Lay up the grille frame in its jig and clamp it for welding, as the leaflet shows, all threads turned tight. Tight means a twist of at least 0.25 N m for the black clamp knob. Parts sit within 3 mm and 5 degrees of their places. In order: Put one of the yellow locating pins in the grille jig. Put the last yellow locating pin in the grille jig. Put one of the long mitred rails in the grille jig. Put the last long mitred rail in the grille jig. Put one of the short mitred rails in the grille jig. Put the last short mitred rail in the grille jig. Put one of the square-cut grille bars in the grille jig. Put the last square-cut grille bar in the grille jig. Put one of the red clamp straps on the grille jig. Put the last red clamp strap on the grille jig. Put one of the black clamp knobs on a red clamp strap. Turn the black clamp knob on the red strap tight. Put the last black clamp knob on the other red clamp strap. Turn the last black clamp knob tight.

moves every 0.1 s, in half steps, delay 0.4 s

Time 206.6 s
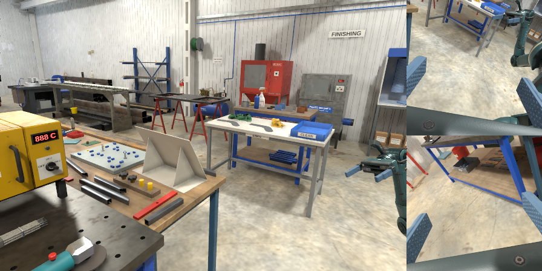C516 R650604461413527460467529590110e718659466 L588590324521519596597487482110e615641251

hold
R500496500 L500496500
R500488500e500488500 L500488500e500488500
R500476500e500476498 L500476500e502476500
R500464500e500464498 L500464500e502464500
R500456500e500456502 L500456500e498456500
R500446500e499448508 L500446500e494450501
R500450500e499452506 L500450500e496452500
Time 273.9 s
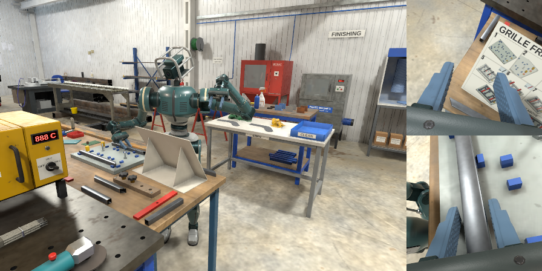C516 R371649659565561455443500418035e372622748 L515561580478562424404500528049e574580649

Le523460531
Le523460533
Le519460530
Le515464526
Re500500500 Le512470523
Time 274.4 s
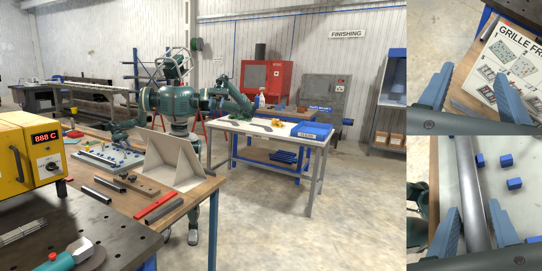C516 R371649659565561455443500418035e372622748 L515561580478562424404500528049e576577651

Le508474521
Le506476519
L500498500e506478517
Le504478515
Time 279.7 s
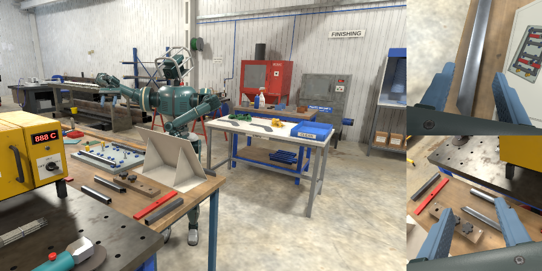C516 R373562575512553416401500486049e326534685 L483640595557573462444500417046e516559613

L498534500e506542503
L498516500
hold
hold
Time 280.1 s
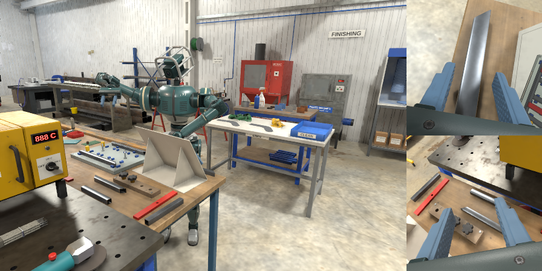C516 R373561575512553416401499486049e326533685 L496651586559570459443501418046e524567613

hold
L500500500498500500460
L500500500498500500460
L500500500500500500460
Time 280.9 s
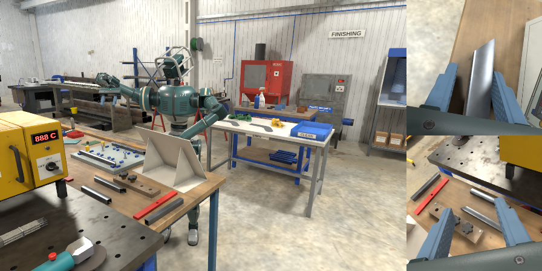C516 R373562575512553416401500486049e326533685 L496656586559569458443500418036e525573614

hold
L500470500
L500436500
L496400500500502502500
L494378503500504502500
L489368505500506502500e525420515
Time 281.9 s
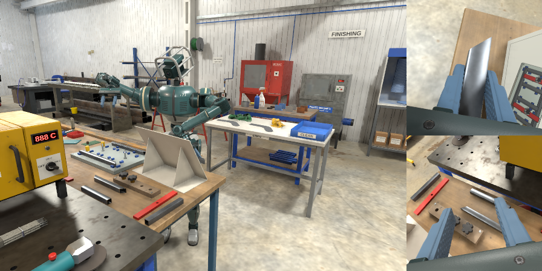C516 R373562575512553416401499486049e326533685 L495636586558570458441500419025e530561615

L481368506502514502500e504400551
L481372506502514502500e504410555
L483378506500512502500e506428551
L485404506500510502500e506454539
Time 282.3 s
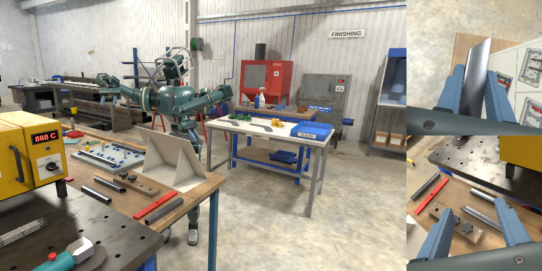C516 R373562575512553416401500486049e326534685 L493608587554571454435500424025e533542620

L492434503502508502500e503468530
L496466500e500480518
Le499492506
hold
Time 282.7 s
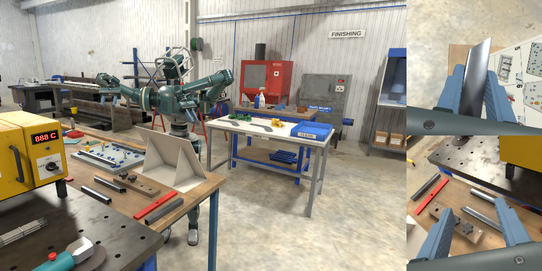C516 R373562575512553416401499486049e326534685 L489580588548571449427500431025e534522632

hold
hold
B500498495
B500495487
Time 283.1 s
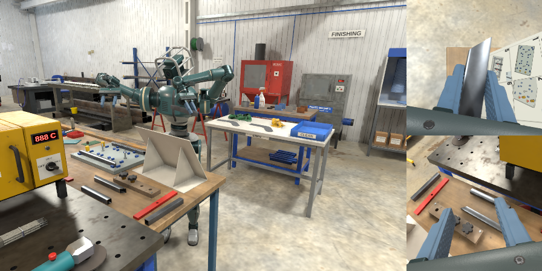C516 R373562575512553416401500486049e326534685 L488571589546572448425500434025e534517636

L498498502 B500491477
B500487468
B499484460
B499481452
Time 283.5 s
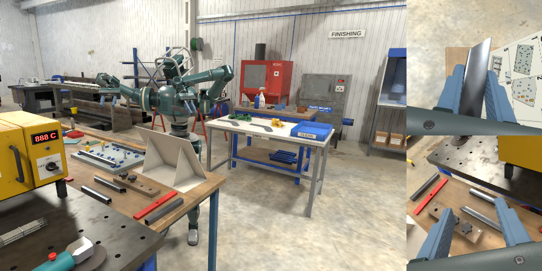C516 R371562576511553416401499487049e325534686 L486572588545572447424500435025e534517635

B499478444
B499475437
B499473432
B498472427
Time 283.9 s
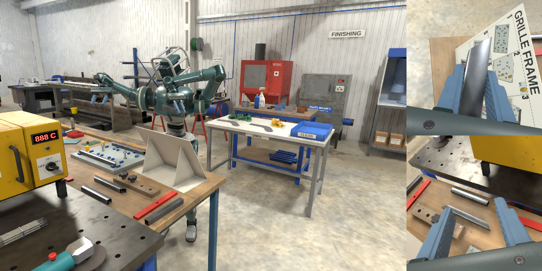C516 R352562586502553415400499497049e319534698 L468572586540572443418500443025e522517629

B498470423
B498469420
B498468419
B497468419
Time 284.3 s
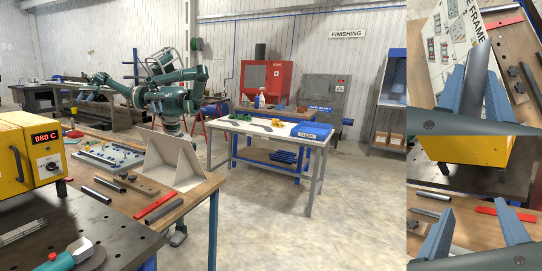C516 R320562609486553416401500517049e310534724 L433572587528572436408500460025e496517619

B497469420
B498470421
B498470424
B498472428
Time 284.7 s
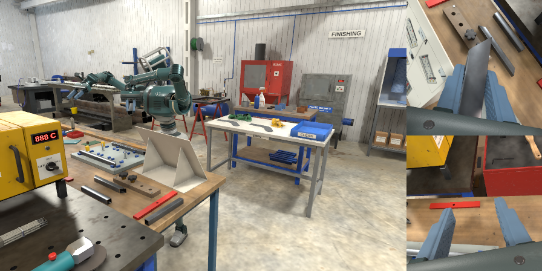C516 R287562647466553422408500540049e305534760 L392572598512572431401500483025e461517614

B498474433
B499476439
B499479445
B500482453
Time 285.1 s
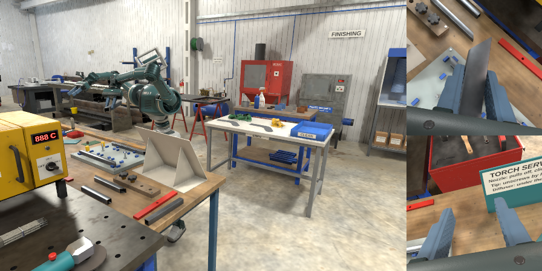C516 R265562690449553432420500560049e309534796 L355572618496572430400500506025e426517617

B500485461
B500488470
B500492479
B500495489
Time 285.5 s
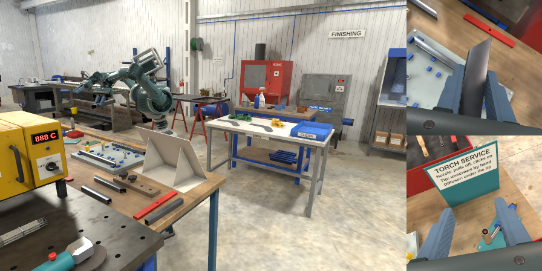C516 R255562725437553443432500574049e318534824 L331572638483572432403500524025e399517625

hold
hold
hold
hold
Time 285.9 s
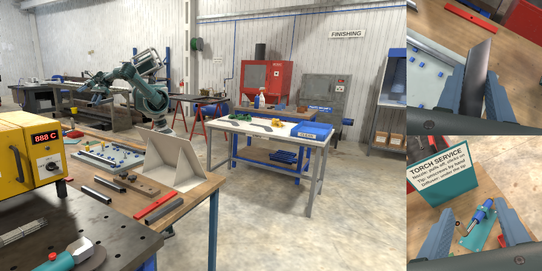C516 R253562742433553448439500579049e325534837 L321572649477571434405500532025e386517631

hold
L497526506502504500500
L495558510502508500500
L493590513502510498500
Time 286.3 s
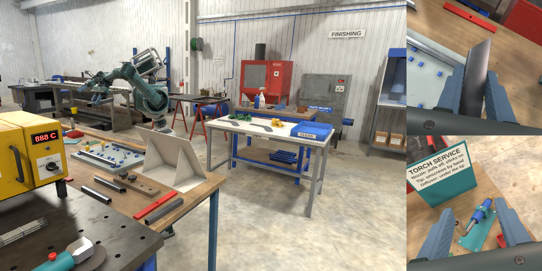C516 R253562742433553448439499579049e325534837 L321572649477572434405500532025e386517632

L488610517502512498500
L488622519502516498500e449546503
L490624521502516498500e449550504
L490624521504516498500e449558506
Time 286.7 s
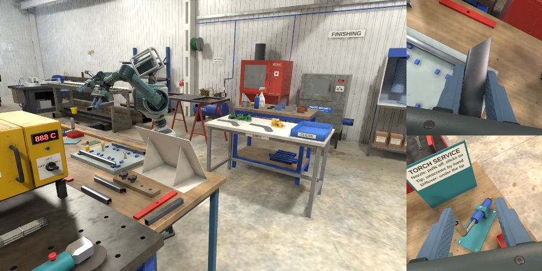C516 R253562742433553448439499579049e325534837 L321580650475572435407499536025e384520631

L490624521504516498500e449564508
L490620519502516498500e451568511
L490612517502514498500e457582507
L492588515504512498500e474580495
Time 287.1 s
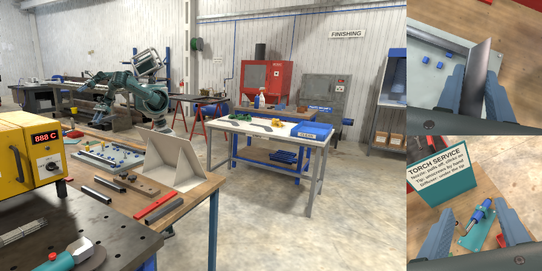C516 R253562742433553448439500579049e325534837 L318607654469572439411500546025e373529631

L497560510504508498500e486558496
L500528504502504500500e496528496
L500508502e498510502
hold
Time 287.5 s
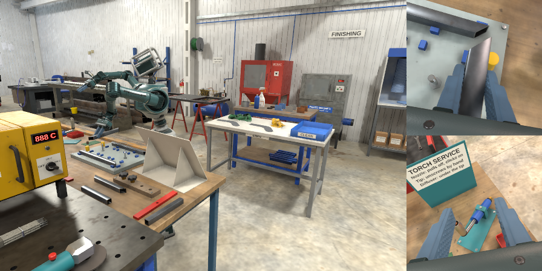C516 R252562742433553448439500579049e325534837 L316634659462574444417500556025e360549633

hold
hold
hold
hold
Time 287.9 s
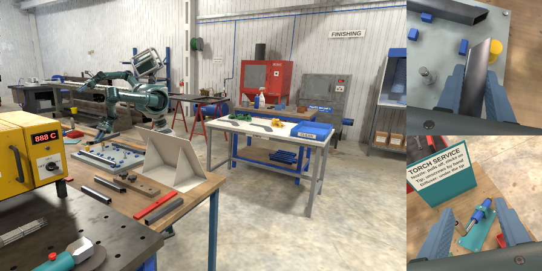C516 R253562742433553448439500579049e325534837 L316638660461574445418500558025e360553633

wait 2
L494476501
L483456504
L459460510500500500500
L436476515498500502500
L422490518496500502500
L420500517496502504500e467512545
L422508518498502504500e467520547
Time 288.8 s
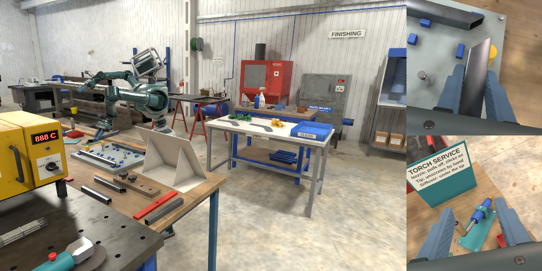C516 R253562742433553448439500579049e325534837 L314634660461574445418500558025e361550633

L426516516498502502500e469528545
L436536515498500502500e471540543
L451554511
L473564507500502502500
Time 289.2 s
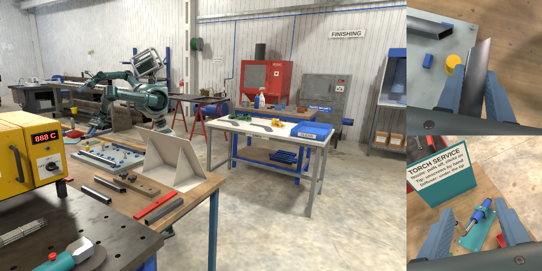C516 R252562742433553448439499579049e325534837 L296631663459571442418500558025e353552643

L492564503
L500556500
L500544498
L502526500
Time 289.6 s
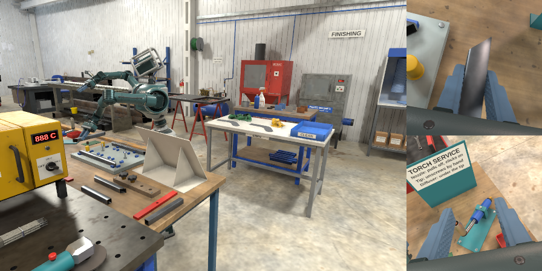C516 R252562742433553448439500579049e325534837 L284638666459569441418501557025e348560650

hold
hold
hold
hold
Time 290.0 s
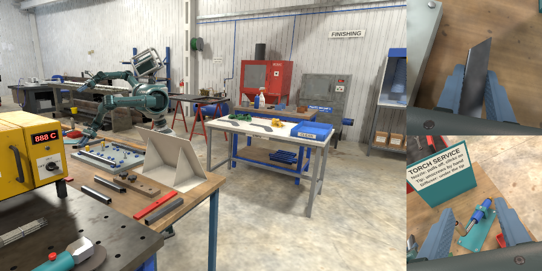C516 R253562742433553448439500579049e325534837 L283650666458569441419500558025e347568652

L500502502
L500506502
L500510500
L500510500
L500510500
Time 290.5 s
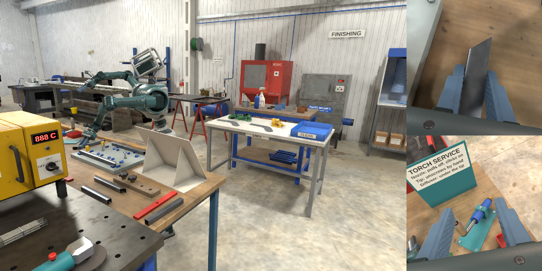C516 R252562742433553448439500579049e325534837 L283652666458569441419500558025e347569653

L502508500
L502508500500498498500
L500508502
L500510502
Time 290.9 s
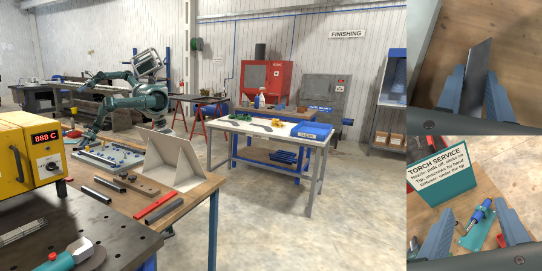C516 R252562742433553448439500579049e325534837 L283654666458569441419500558025e347571653

L500510500
L500498500500500500500
hold
hold
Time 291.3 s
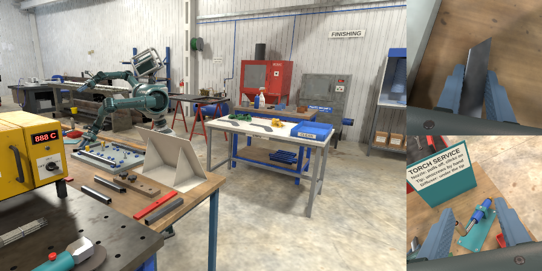C516 R253562742433553448439500579049e325534837 L283656666459569441418500558025e347572654

hold
hold
hold
L502500498
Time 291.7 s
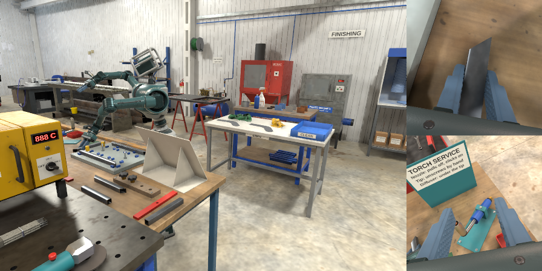C516 R252562742433553448439500579049e325534837 L283656666459569441418500558025e347572654

L502502498498500502515
hold
L500502500500500500500
hold
L502500504
L514500520
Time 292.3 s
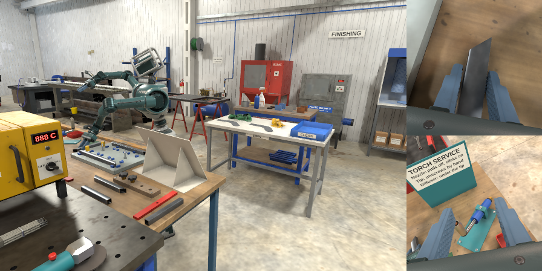C516 R253562742433553448439500579049e325534837 L283656666458569440418500558034e347572654

L528500539
L535498550
L537498552
L533498548
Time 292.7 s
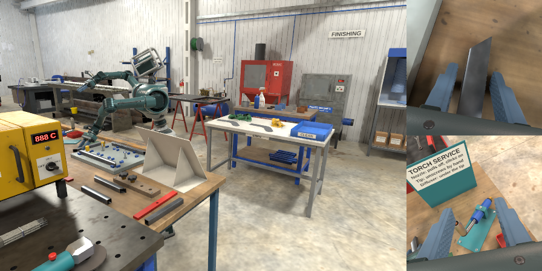C516 R253562742433553448439499579049e325534837 L283656667458569441418500558040e346573654

L528500539
L517500524
hold
L500500500
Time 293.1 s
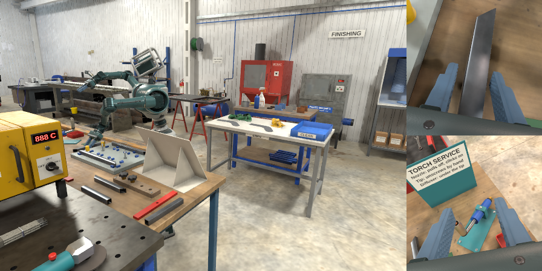C516 R253562742433553448439500579049e325534837 L291655677458569441418500558040e345573657

hold
hold
hold
L500500500500500500460
hold
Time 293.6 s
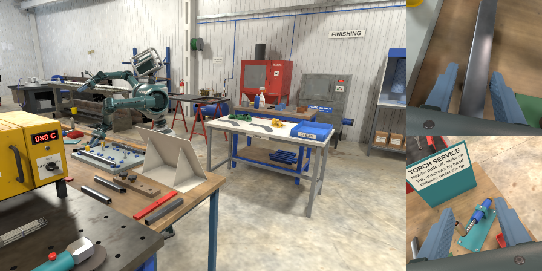C516 R253562742433553448439500579049e325534837 L294655681458569441418500558040e345573659

hold
hold
hold
hold
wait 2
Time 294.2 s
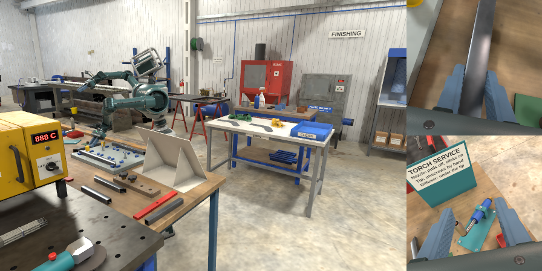C516 R253562742433553448439500579049e325534837 L294655681458569441418500558025e345573659

hold
hold
L500502500
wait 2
L500478500
L500452500
L502420496502500500500e506440479
L513402489e514426467
L531404471502500498500e523428452
L549420453502500498500e537434434
L563444437504500498500e549446421
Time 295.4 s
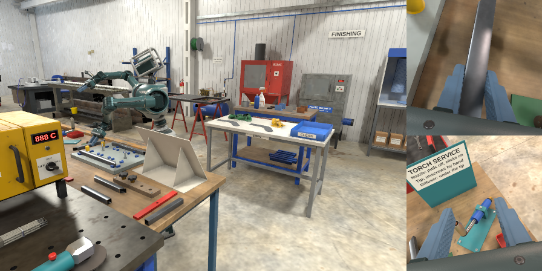C516 R252562742433553448439500579049e325534837 L294651681458569441418500558025e345570658

L572470429504500496500e555462420
L568508433504500496500e548490433
L556540446502500496500e534512449
L536550468e515524471
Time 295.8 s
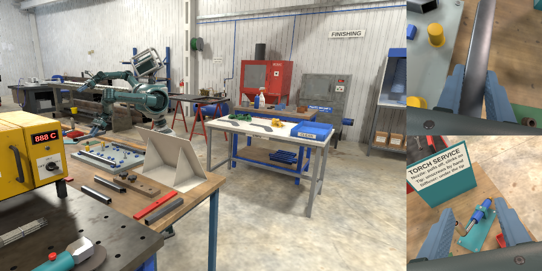C516 R252562742433553448439500579049e325534837 L300632675459571443419500558025e350555648

L513542487e499524494
L502524498500498500500
L502508500
hold
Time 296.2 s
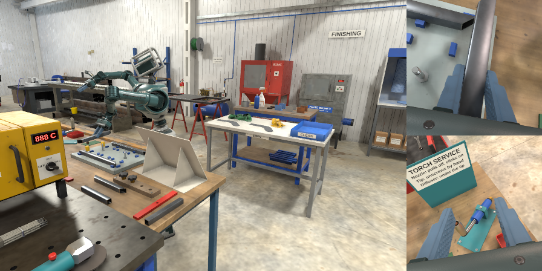C516 R253562742433553448439500579049e325534837 L314632662460574445419500559025e360552633

hold
hold
L500500500498502500500
L500502502
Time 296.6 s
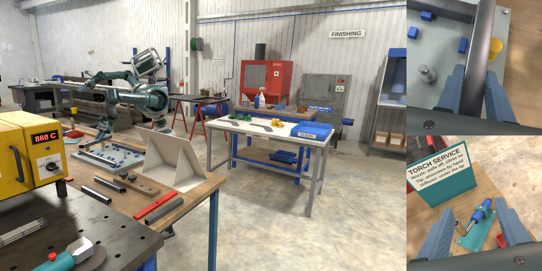C516 R252562742433553448439500579049e325534837 L316638660461574445419500558025e360555632

L500506502498502502500
L500508500
L502510500
L502510500
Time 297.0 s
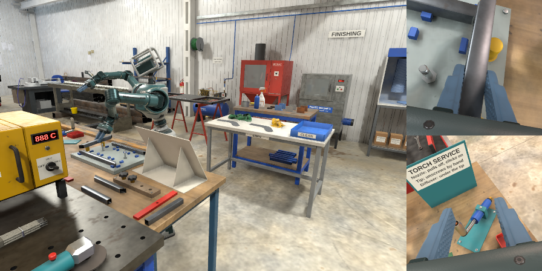C516 R253562742433553448439500579049e325534837 L316639660461574445419500559025e360555632

L500510500
L498510500
L496508496
L497504494
